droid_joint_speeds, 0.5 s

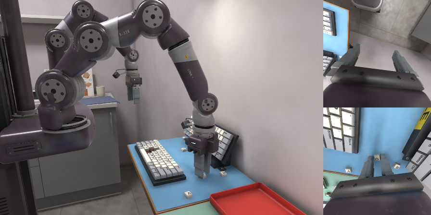R joints 22 40 17 97 0 26 51, 436 -339 25, -1 0 -100, 96 29 0, 24. L joints -2 1 29 107 0 42 2, 382 178 177, 0 0 -100, 0 100 0, 94. Torso joints 698. Base. Camera 67 -816 369, 42 88 -22, 90 -44 -2

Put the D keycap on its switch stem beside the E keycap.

[0.00, 0.04, 0.01, -0.03, 0.00, -0.01, 0.00, 0.86, 0.00, 0.00, 0.00, 0.00, 0.00, 0.00, 0.00, 0.00, 0.000, 0.000, 0.000, 0.000]
